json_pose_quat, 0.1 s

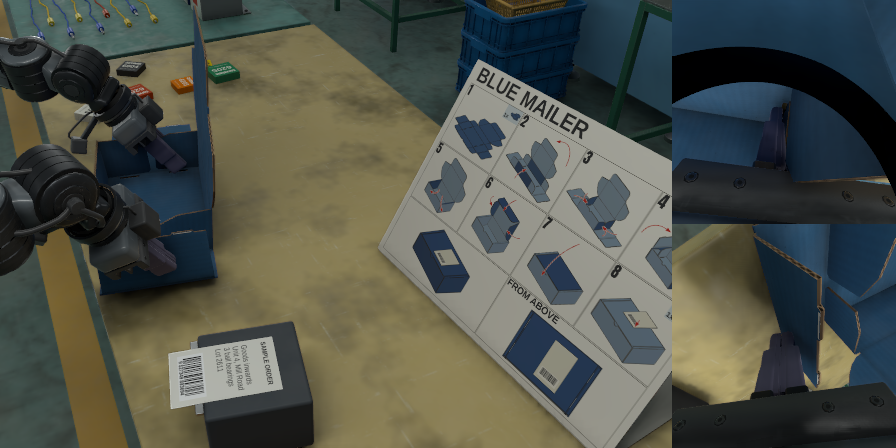R 610 -215 917, 40 34 -85, -3 93 36, 0. L 627 109 871, 56 2 -83, -4 100 0, 7. Base. Camera 691 -920 1489, 16 78 -60, 98 -20 0
{"right": {"position": [0.610, -0.215, 0.917], "rotation": [0.202, 0.021, 0.962, 0.183], "gripper": 0.000}, "left": {"position": [0.627, 0.109, 0.871], "rotation": [0.295, -0.018, 0.955, 0.005], "gripper": 0.007}, "base": [0.000, 0.000, 0.000]}

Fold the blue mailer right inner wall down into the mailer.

{"right": {"position": [0.608, -0.186, 0.941], "rotation": [0.200, 0.014, 0.968, 0.150], "gripper": 0.040}, "left": {"position": [0.625, 0.109, 0.860], "rotation": [0.305, -0.015, 0.952, 0.006], "gripper": 0.000}}
